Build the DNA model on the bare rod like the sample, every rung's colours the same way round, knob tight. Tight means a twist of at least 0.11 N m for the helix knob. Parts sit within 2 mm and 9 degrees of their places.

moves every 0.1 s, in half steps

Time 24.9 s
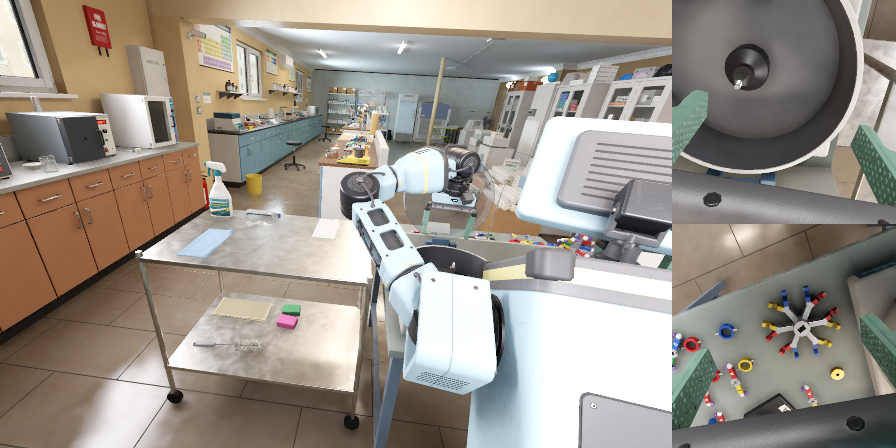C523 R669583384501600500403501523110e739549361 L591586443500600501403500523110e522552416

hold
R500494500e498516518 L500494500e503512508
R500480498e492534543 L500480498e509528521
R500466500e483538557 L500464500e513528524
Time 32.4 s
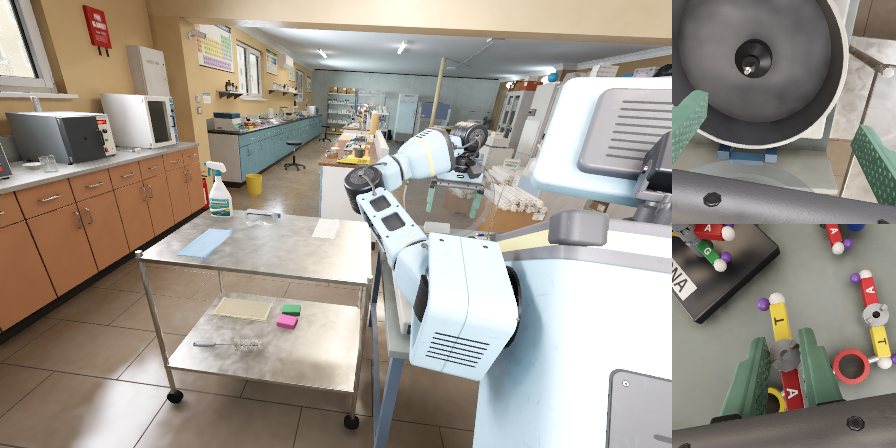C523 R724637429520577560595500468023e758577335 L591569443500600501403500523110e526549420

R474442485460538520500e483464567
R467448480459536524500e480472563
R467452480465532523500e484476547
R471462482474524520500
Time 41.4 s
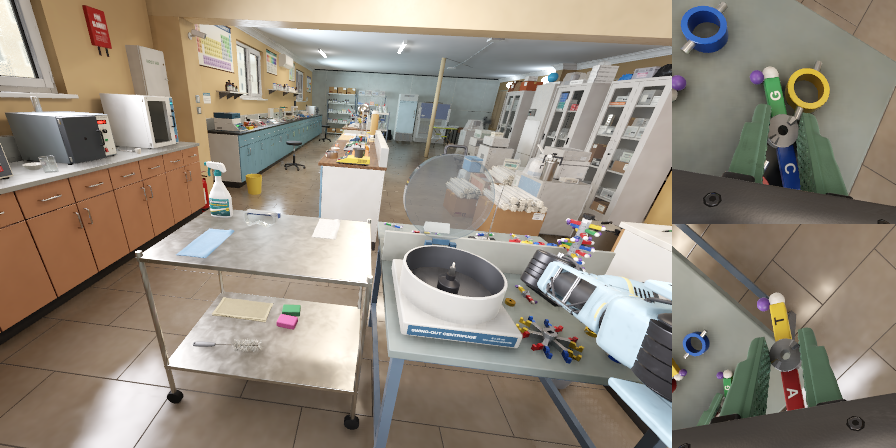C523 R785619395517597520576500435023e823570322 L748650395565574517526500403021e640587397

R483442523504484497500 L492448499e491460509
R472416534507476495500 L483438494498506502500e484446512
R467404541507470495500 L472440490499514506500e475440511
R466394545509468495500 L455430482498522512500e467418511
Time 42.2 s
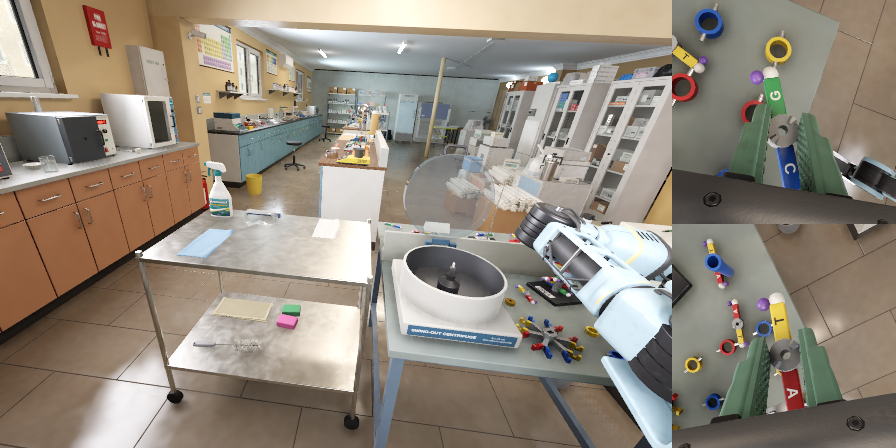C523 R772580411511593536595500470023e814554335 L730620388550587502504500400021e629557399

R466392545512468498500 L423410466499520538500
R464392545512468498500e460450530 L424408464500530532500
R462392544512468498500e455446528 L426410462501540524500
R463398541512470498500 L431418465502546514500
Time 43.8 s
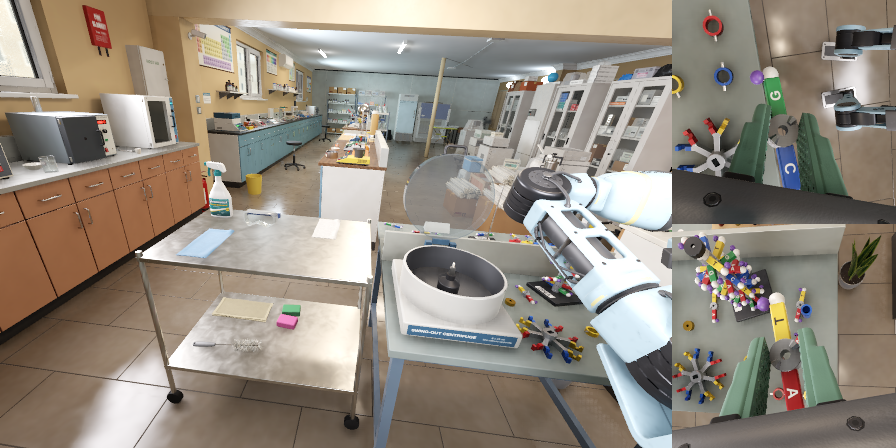C523 R752540430493586550599500514023e792536350 L699588375523597489456500410021e609539392

B502515538
B503518546
B503521553
B503524560
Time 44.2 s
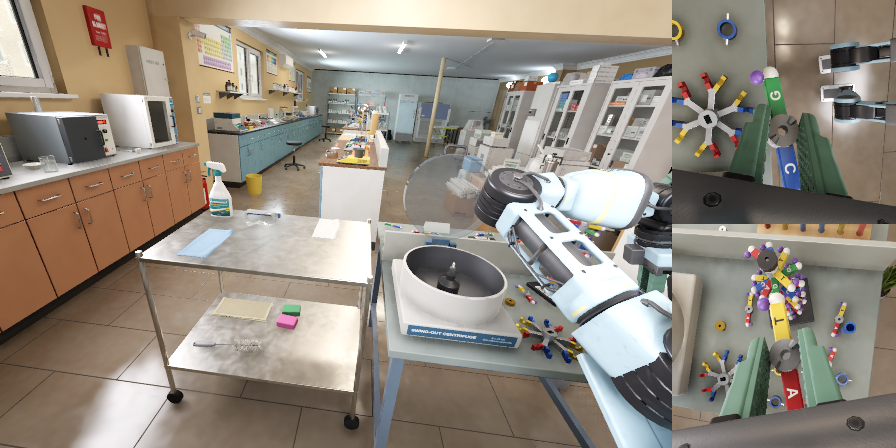C523 R730540440488586549597500524023e775536367 L682588379524597491466500406021e589539385

B503527566
B503529571
B503530575
B503531578
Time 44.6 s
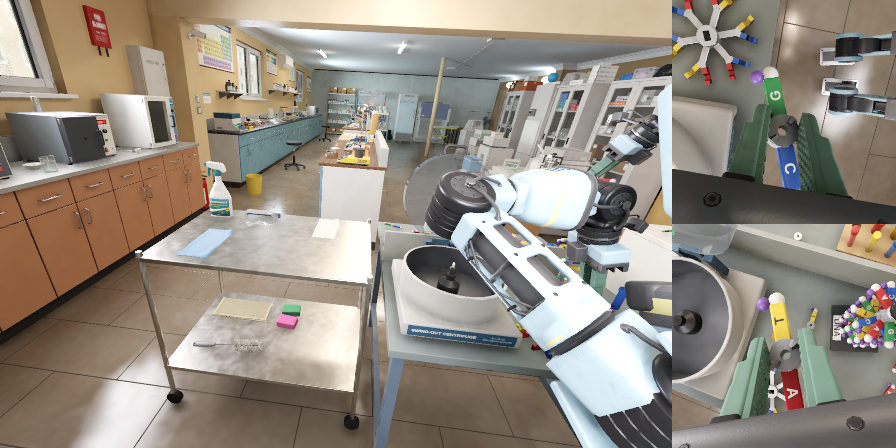C523 R679540451477587544589500546023e744536388 L647588381526597497489500401021e558539367

B503533581
B503533582
B503534584
B503533582
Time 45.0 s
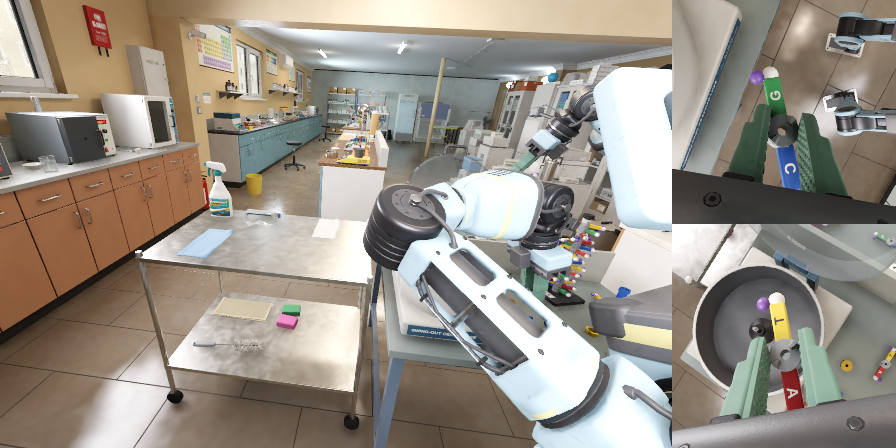C523 R632540450468587539577500564023e703536405 L615588375526597503510500401021e528539338

B503533581
B503532579
B503531577
B503529573
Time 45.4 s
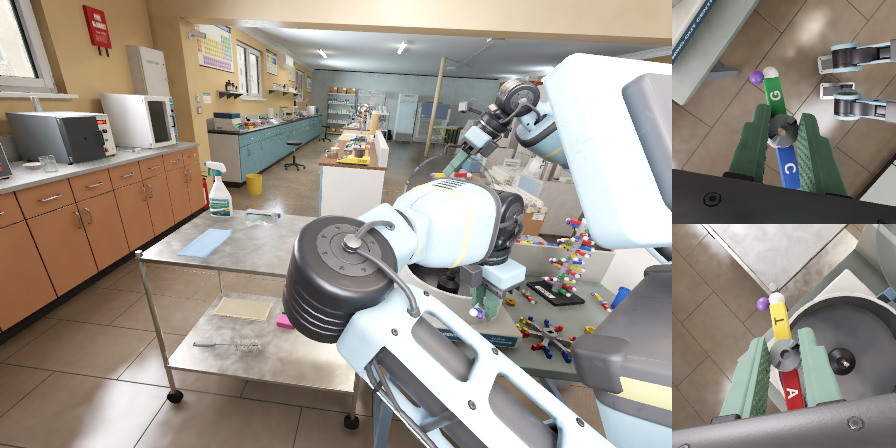C523 R574540435459587529557500582023e660536410 L578588358524597509537500407021e506539304

B503527568
B503525563
B503522556
B503519548
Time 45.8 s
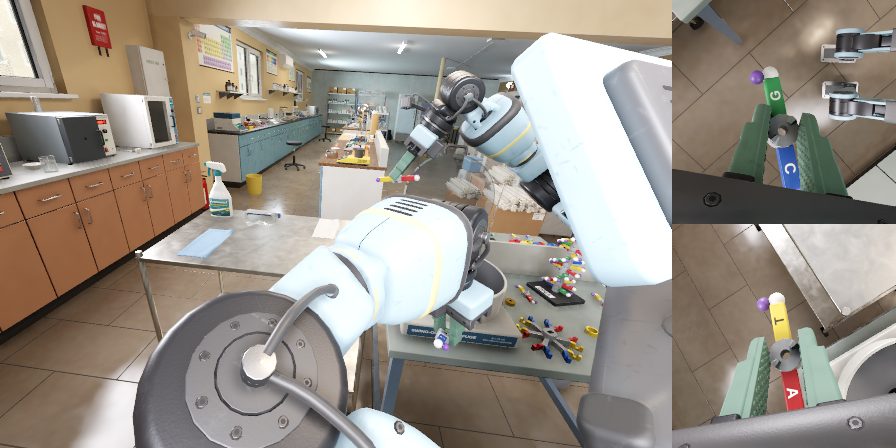C523 R537540415454587521540500591023e627536407 L556588340522597514554500416021e495539274

B502516541
B502513534
B501510525
B501507516
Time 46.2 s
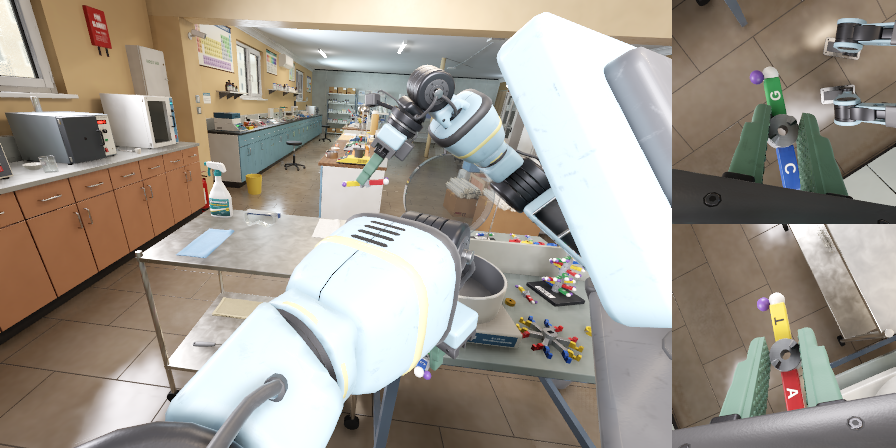C523 R520540402453587516531500595023e608536403 L546588330521597516562500421021e491539256

B501503507
B502501502
B504501500
B508503500
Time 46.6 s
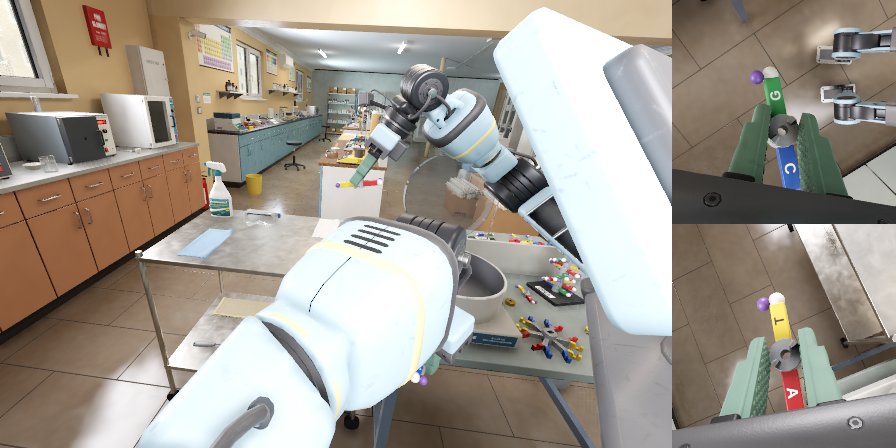C523 R516540400452586515529500596023e605536403 L544588328520597516563500422021e490539254

B512504501
B515506502
B519507502
B523508502
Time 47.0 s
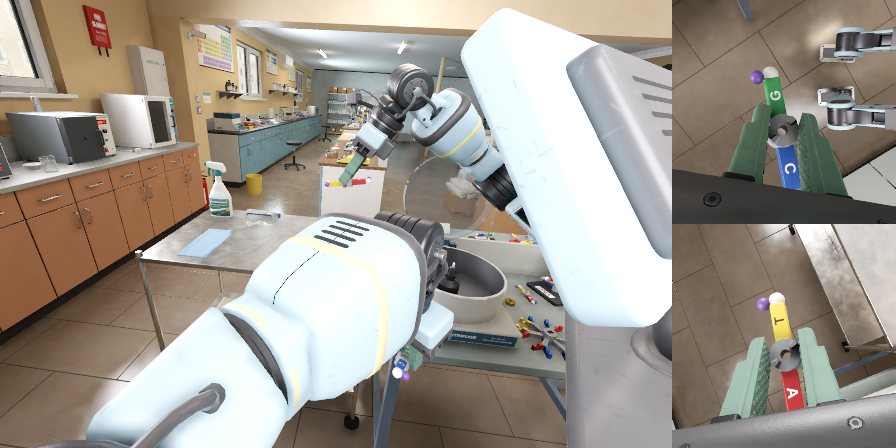C523 R510540401452586515529500596023e599536404 L538588329520597516563500423021e484539256

B526509503
B530511503
B533512503
B536513504
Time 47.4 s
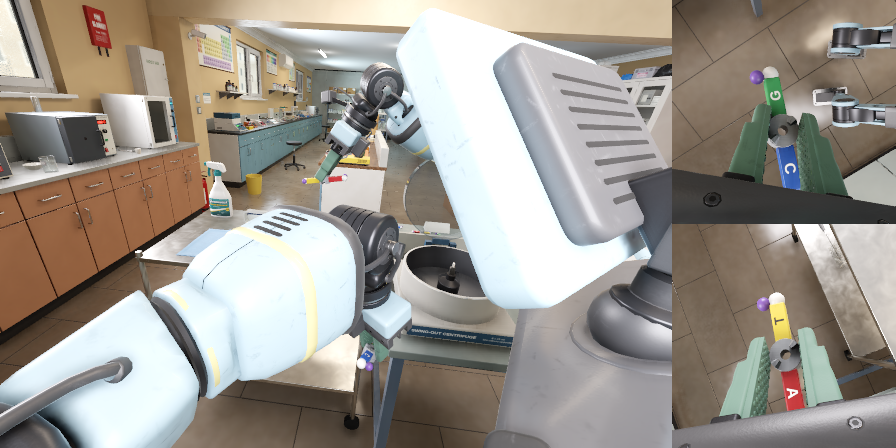C523 R497540404452586514528500596023e585536408 L526588332520597517564500423021e472539259

B539514505
B542515504
B545516504
B548518505
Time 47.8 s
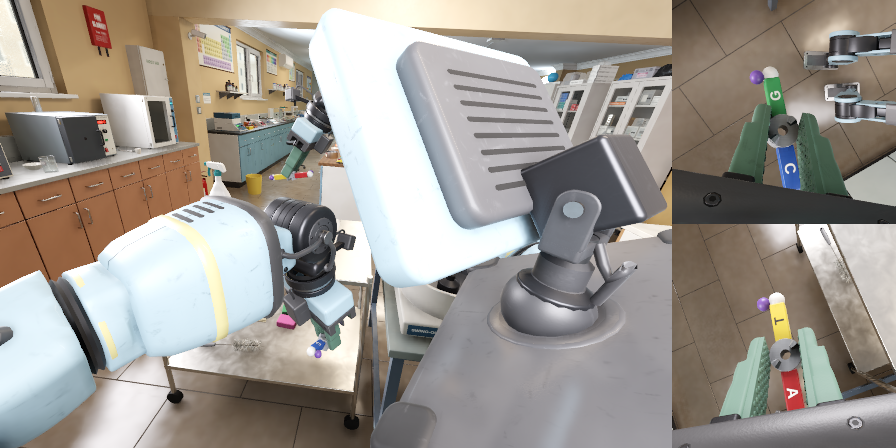C523 R476540408452586514527500596023e565536413 L505588337520597517565500424021e454539262

B551519506
B553519505
B555520505
B557521506
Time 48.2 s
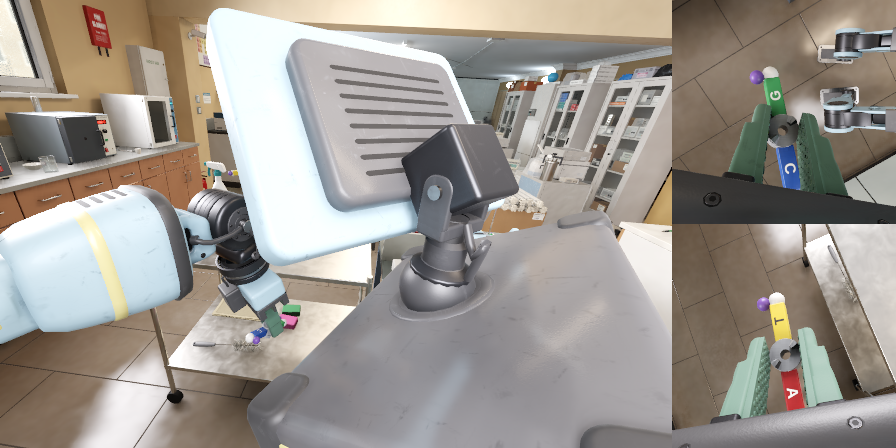C523 R450540412452586513525500597023e539536419 L480588342519597517566500425021e431539266

B560522507
B562522506
B564523506
B565524507
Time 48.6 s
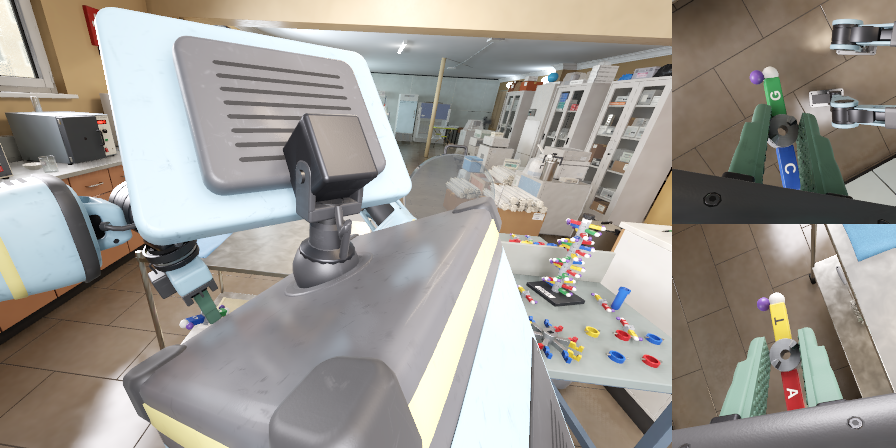C523 R424540417451587512524500597023e510536426 L456588346519597517568500426021e404539271

B567524507
B568524507
B570525507
B571526507
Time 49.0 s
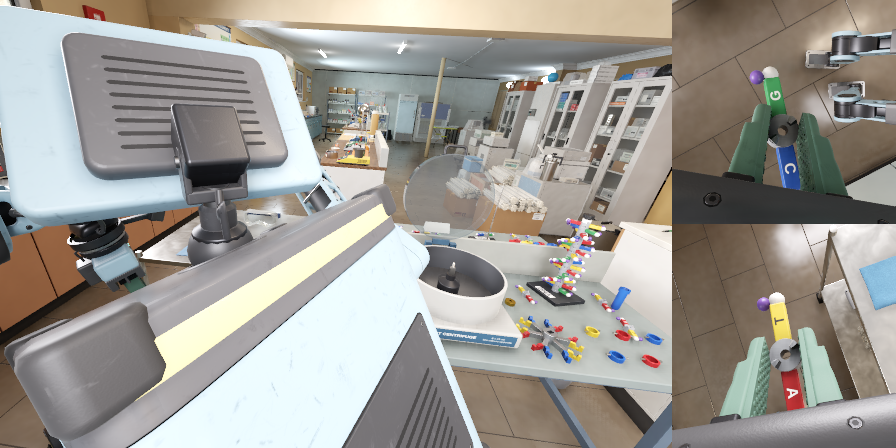C523 R392540421451586511522500598023e476536432 L425588352519597518569500428021e374539275

B572526507
B572526508
B573527508
B572526507
